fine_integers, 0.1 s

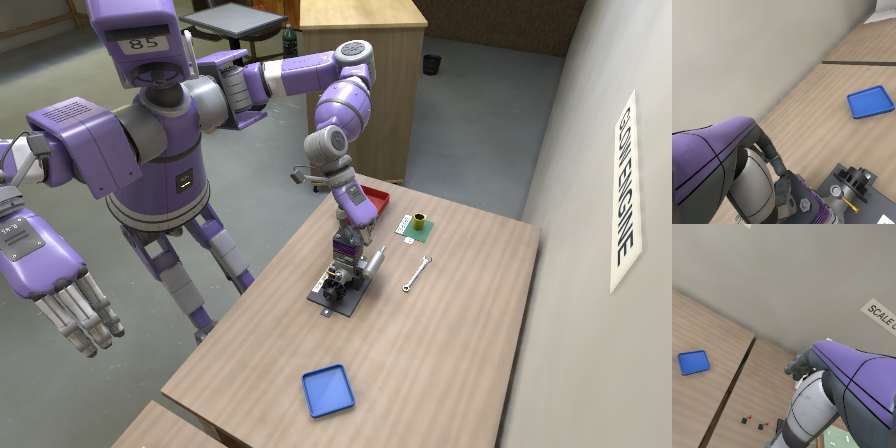R 447 -381 385, 0 0 -100, 100 0 0, 96, tips 15 -12 123, 21 106 124, 4 106 125, -13 107 122. L 514 97 158, -1 -1 -100, -99 13 1, 0, tips 17 -36 106, 19 -56 108, 7 -44 63, -10 -42 57. Base. Camera 876 -425 796, -46 58 -68, 79 61 -1
44668,-38099,38496,22210,22199,10,9600,1494,-1203,12307,2112,10565,12424,394,10634,12532,-1255,10669,12162,51366,9738,15817,20569,-23547,-83,0,1728,-3596,10551,1860,-5569,10787,667,-4431,6322,-977,-4177,5657,0,0,0

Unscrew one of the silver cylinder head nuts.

44703,-38113,38476,22211,22202,15,9600,1492,-1200,12307,2112,10562,12425,393,10631,12533,-1256,10666,12164,51404,9731,15797,25401,-18362,-3,0,1820,-4219,10268,2052,-4837,10370,667,-4530,6229,-1077,-4266,5565,-2,22,1
